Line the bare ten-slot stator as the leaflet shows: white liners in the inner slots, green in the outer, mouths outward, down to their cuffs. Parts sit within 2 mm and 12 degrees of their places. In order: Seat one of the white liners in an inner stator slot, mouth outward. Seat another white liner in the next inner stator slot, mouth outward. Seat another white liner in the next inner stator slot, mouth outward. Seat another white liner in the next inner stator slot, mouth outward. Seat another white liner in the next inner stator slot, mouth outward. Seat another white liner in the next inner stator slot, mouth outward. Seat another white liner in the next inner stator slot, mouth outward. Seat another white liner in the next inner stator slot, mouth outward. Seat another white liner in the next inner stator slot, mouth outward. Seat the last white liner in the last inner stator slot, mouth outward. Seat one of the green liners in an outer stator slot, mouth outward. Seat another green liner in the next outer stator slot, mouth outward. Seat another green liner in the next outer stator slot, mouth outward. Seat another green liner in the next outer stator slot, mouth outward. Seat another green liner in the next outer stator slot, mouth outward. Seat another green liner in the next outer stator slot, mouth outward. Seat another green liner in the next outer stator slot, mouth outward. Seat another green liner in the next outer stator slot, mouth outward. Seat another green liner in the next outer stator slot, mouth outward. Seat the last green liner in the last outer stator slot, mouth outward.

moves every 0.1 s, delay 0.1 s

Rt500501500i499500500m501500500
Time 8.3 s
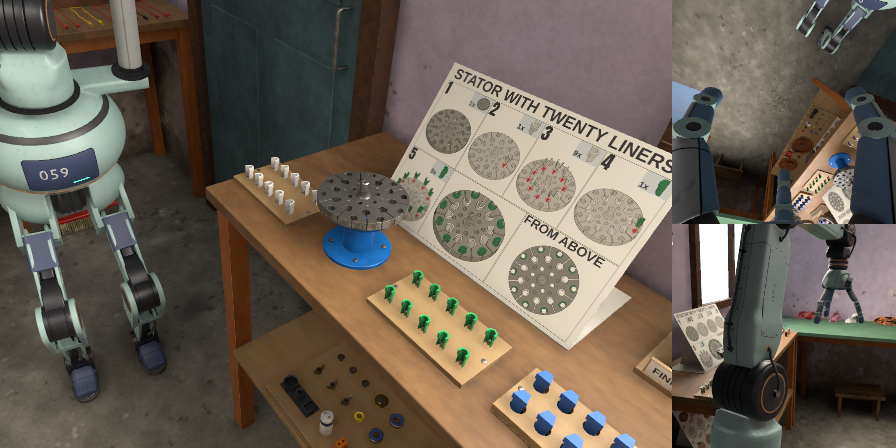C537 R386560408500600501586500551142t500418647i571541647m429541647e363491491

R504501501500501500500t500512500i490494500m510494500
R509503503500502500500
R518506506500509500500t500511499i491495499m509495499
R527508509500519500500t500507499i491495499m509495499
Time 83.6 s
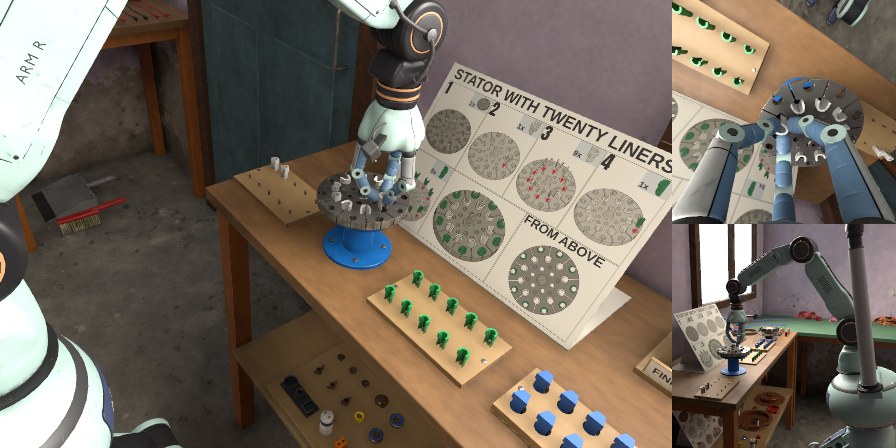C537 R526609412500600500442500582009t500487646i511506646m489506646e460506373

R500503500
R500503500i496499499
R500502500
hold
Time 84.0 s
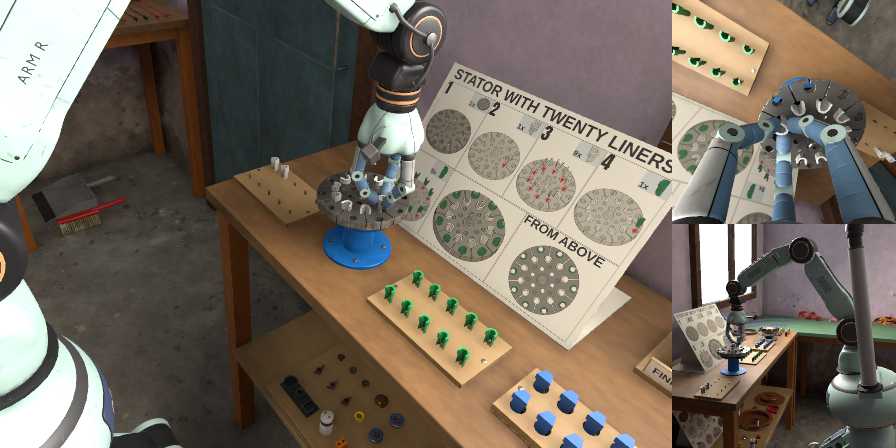C537 R526610412500600500442500582009t500487646i511506646m489506646e461506373

hold
R500503500i498499498m502499499
R500506500t500501500i499500500m501500500
R501505500t500499500i501501500m499501500
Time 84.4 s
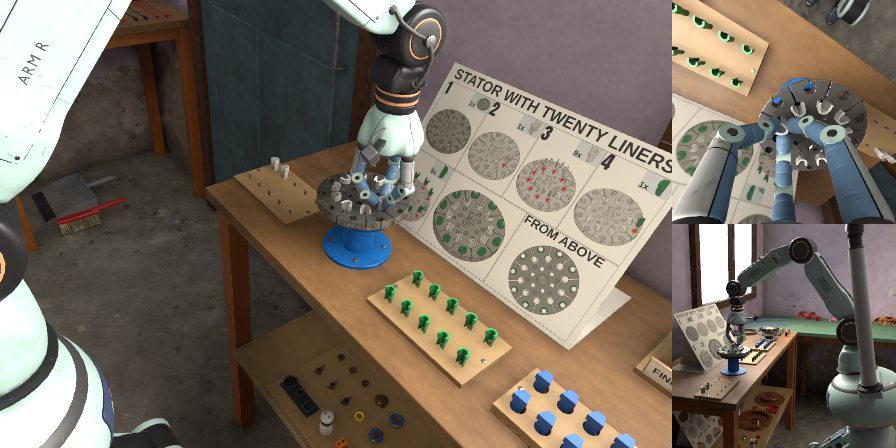C537 R526611412500600500442500582009t500488646i510506646m489506646e461506373

R501502499t500498500i501501500m499501500
R501500498
R501500498i501500500m499500500
hold
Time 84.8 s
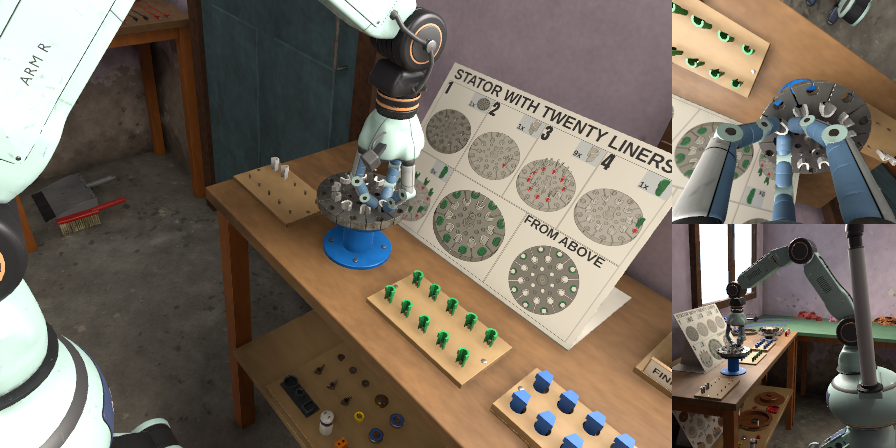C537 R527612411500600500442500582012t500486646i512507646m488507646e462507373

hold
hold
Rm501500500
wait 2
Rt500498500i502501500m499501500
R501500499i503501500
hold
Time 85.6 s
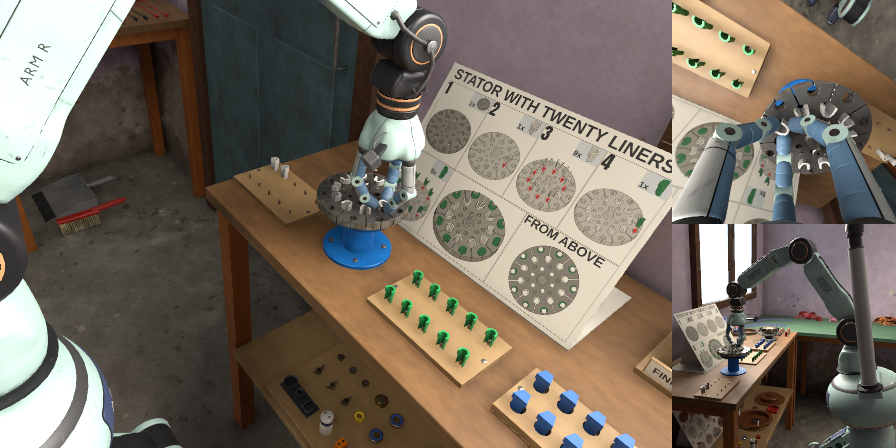C537 R527612411500600500442500582014t500485646i512508646m488507646e462507373

Ri503501500
hold
R500500499i502501501
R500499499
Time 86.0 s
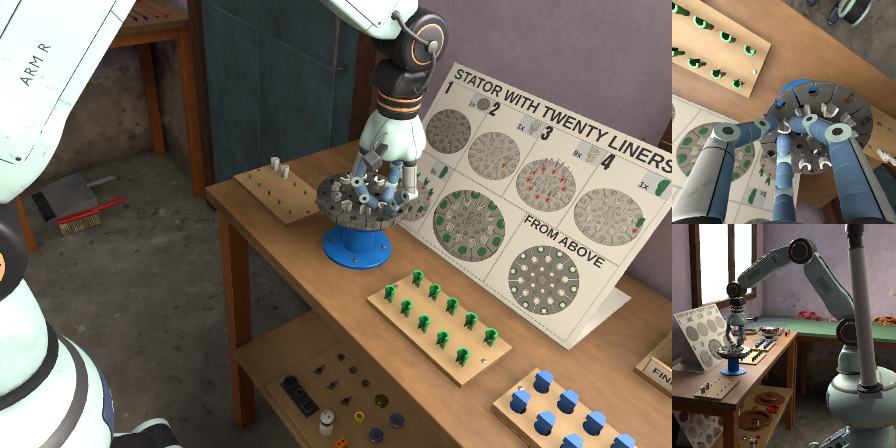C537 R527612411500600500442500582016t500484646i514508646m487508646e462507373

hold
R500499500
hold
Ri502500501
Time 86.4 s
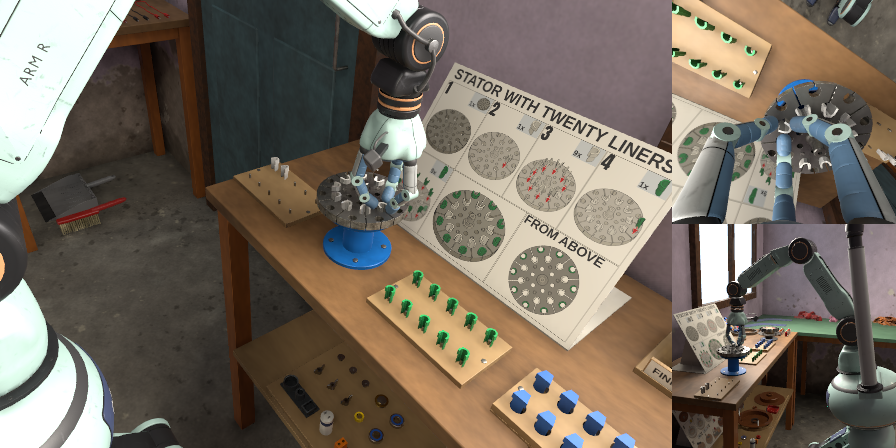C537 R527611411500600500442500582016t500484646i514509646m487508646e462506373

hold
hold
hold
R499491501
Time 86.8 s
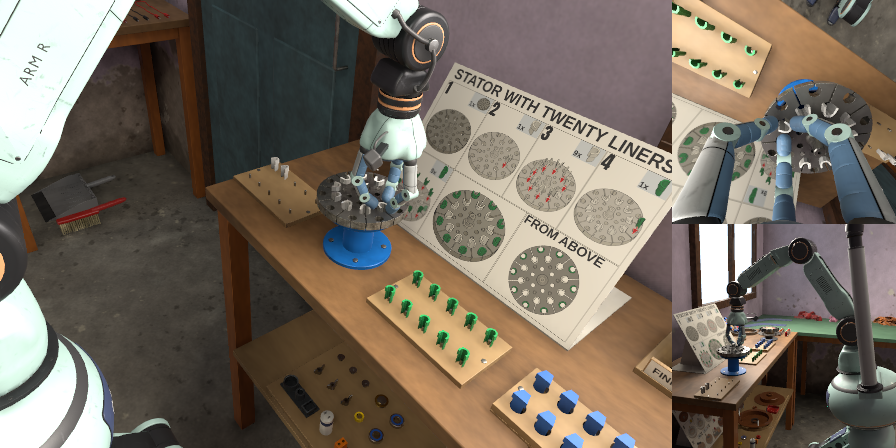C537 R527611411500600500442500582016t500484646i514509647m487508646e462506373

R497483504500501500500
R488480518500506500500m499500500
R479481533500512500500t500499500
R472489544500523500500m499501500
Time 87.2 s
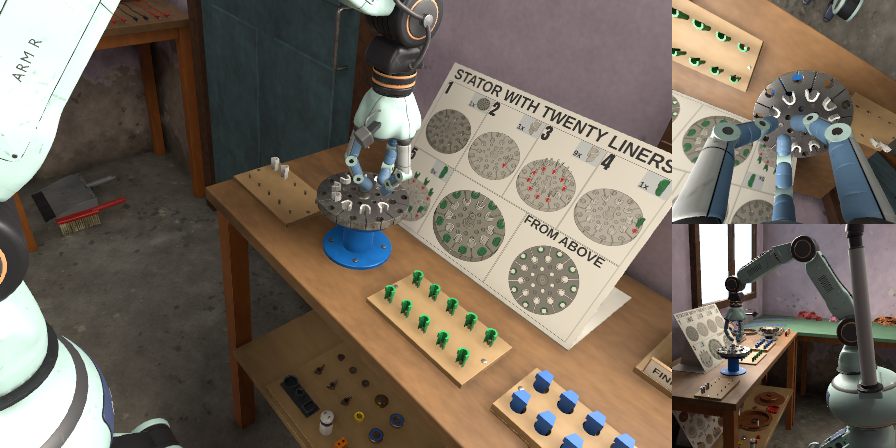C537 R523604416500600500448500585017t500484646i515509647m486508646e459505373

R469497549500533500500m499501500
R468500550501539500500i500500499
R468502551501542501500
R469508549501542501500
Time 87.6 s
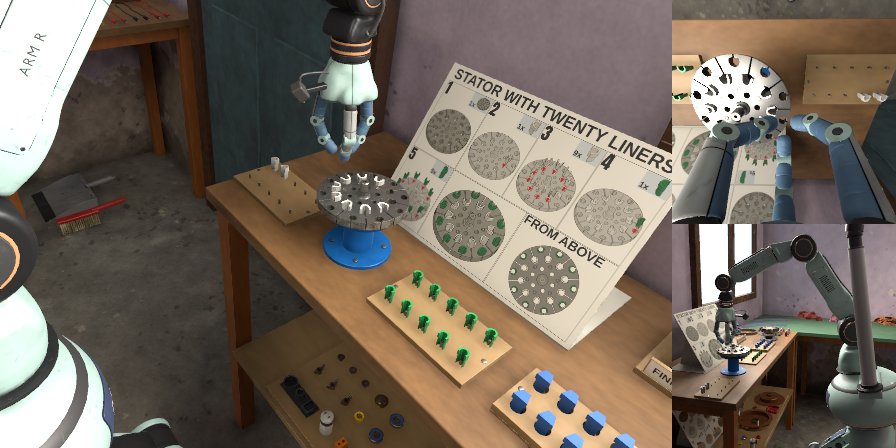C537 R509602437501600499496501600018t500483646i515508647m485509646e454505379

R470517548501542500500
R471524546501543500500
R473529542501540500500
R476530539501533500500
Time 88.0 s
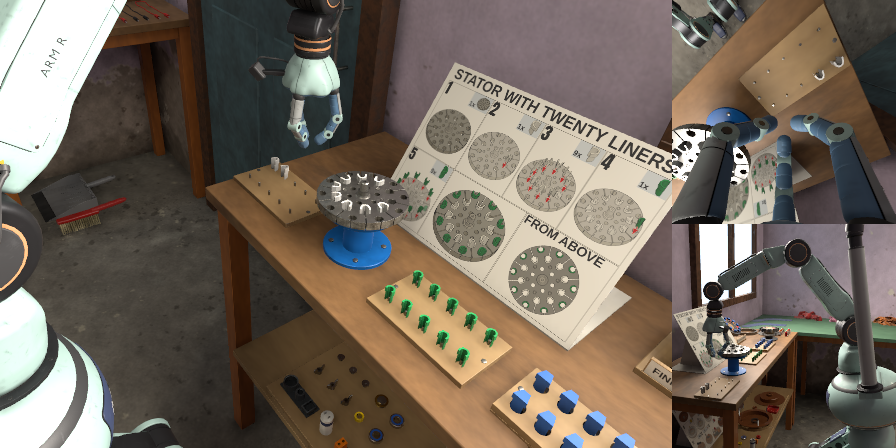C537 R496610457500600499556501583019t500483646i515508646m485509646e453510390

R479529533501524501500
R485529524501515501500
R491528515501507500500
R496521507
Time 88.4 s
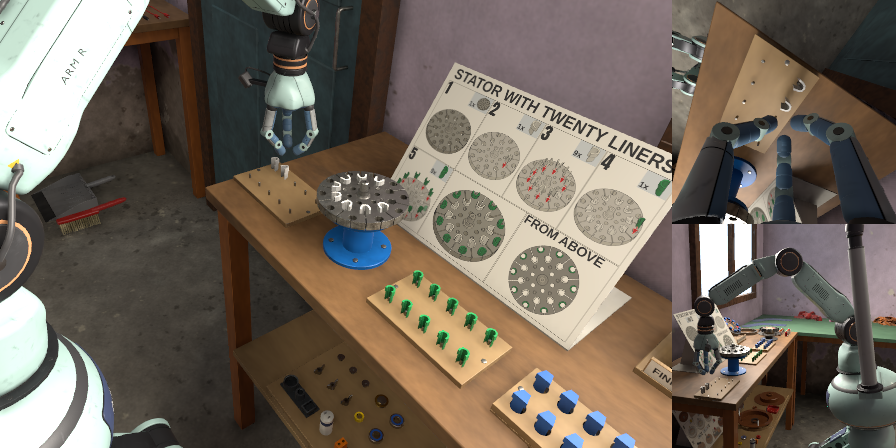C537 R487623470500600499579501561019t500483646i515509646m485509646e453518401

R498514502
R499507500501500500500
hold
R501500500
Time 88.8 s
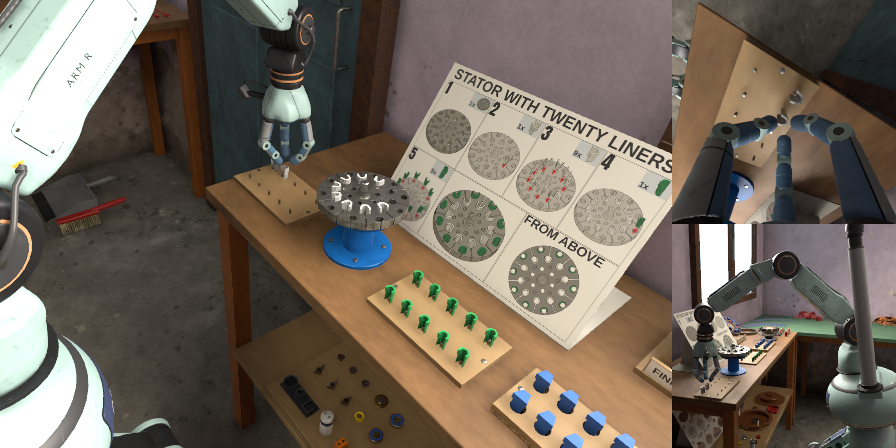C537 R486629471500600500580500560019t500483646i515509646m485509646e453521404

hold
hold
hold
R500506500
R500512500
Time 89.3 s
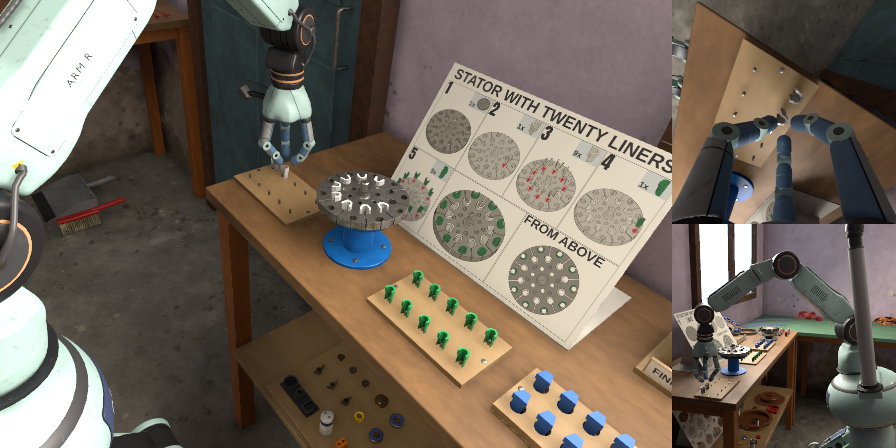C537 R486629471500600500580500560019t500483646i515509646m485509646e453521404

R500512500
R500509500
hold
R500501500
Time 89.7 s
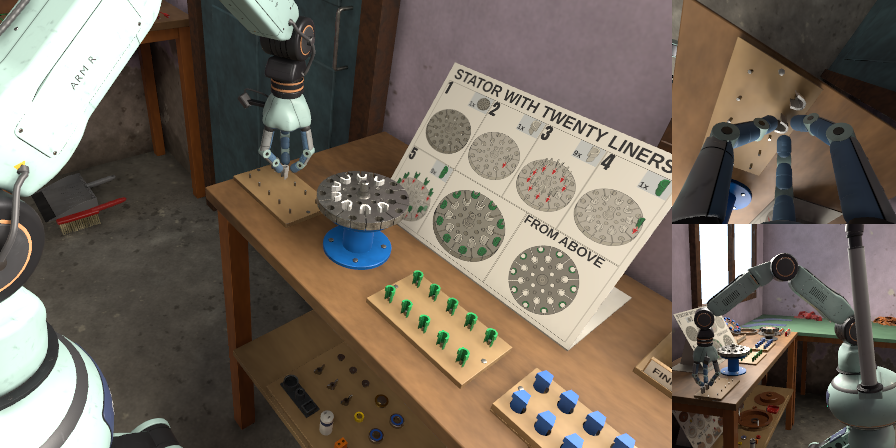C537 R486633471500600500580500560019t500483646i515509646m485509646e454523406

hold
hold
Rt500504501i496498501m503498501
hold
Rt500504500i496498500m504498500
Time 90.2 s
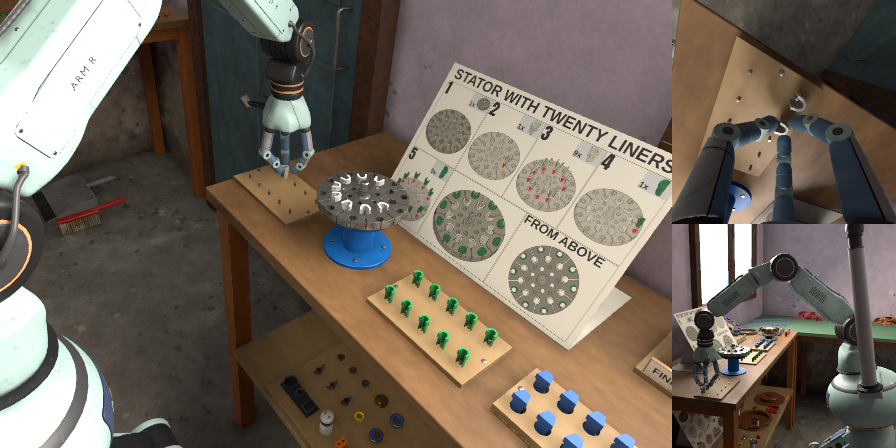C537 R486634471500600500580500560016t500484647i514508647m486508647e454524406

Ri497499499
Rt500504498i495497497m505497497
Rt500502499i497498498m503498498
Rt500503499i496497498m504497498
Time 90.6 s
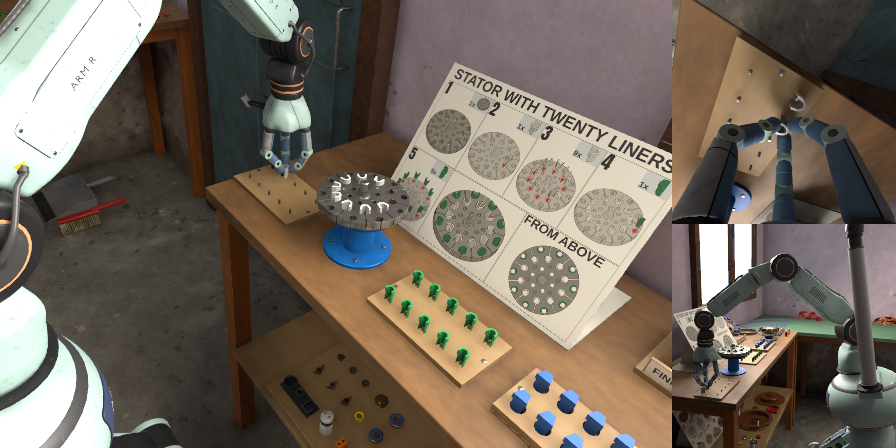C537 R486634471500600500580500560009t500488646i511506646m489506646e454524406

hold
hold
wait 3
R501496500
R501487500
